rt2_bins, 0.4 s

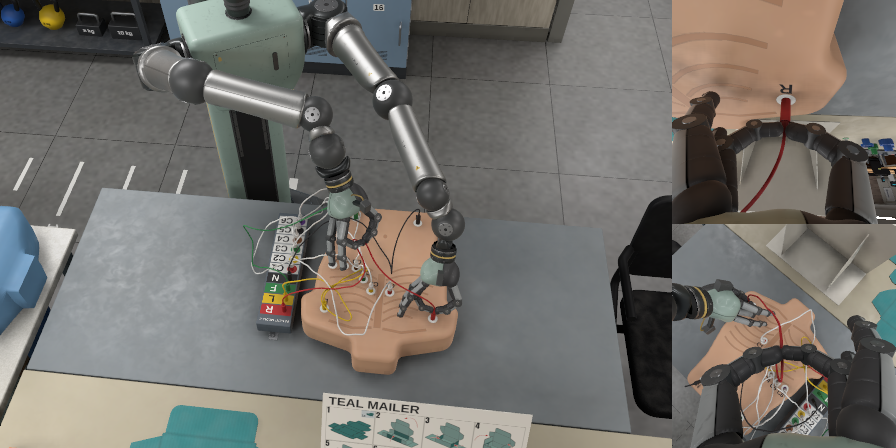R 739 59 338, 55 14 -83, 29 -96 4, 0, tips 0 -10 129, 23 77 145, 0 4 132, -23 78 145. L 855 197 123, 45 -29 -85, 54 84 0, 1, tips 0 11 129, 23 -78 145, 0 -8 130, -23 -78 145. Base. Camera 1515 -292 1571, -56 21 -81, 37 93 -2

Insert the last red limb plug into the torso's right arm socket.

0 128 128 127 128 128 128 255 128 128 128 128 128 128 128 128 128 128 128 128 131 129 137 128 126 128 255 128 128 128 128 128 128 128 128 128 128 128 128 128 128 128
